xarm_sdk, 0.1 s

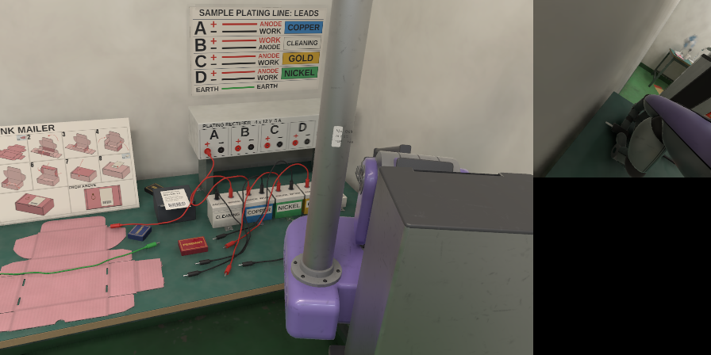R 494 -141 -3, 10 -15 -98, -92 -38 -4, 0, tips 18 37 104, 19 57 104, 7 33 78, -8 29 71, -16 30 61. Base. Camera -673 276 819, 88 -1 -47, 2 -100 5
arm.set_servo_cartesian([494.3, -141.0, -2.9, -177.9, -10.1, -67.9])
arm.set_gripper_position(0)
arm.move_thumb(17.7, 36.8, 104.0)
arm.move_index(19.0, 57.4, 103.6)
arm.move_middle(6.5, 33.0, 77.9)
arm.move_ring(-8.2, 29.4, 70.8)
arm.move_little(-16.4, 30.1, 61.3)
base.move(0.0, 0.0, 0.0)

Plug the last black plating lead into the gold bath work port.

arm.set_servo_cartesian([493.5, -139.6, 12.6, -177.9, -10.1, -67.9])
arm.set_gripper_position(4)
arm.move_thumb(19.8, 55.8, 90.9)
arm.move_index(23.0, 40.6, 91.8)
arm.move_middle(6.5, 32.0, 73.9)
arm.move_ring(-8.2, 28.4, 66.8)
arm.move_little(-16.0, 30.3, 58.8)
base.move(0.0, -0.1, 0.0)
